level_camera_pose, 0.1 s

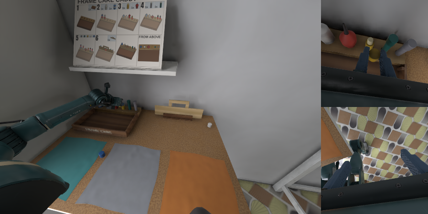R 405 294 17, -1 100 0, 95 1 -31, 110. L -266 368 602, 12 64 76, 99 1 -17, 23. Base. Head 18 33. Camera 474, 0 55 84, 100 0 0
R601573254499600500595501469110 L433592400512564576599501483023 B500500500 E500500

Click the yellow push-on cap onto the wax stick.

L432592404511564576599501484000
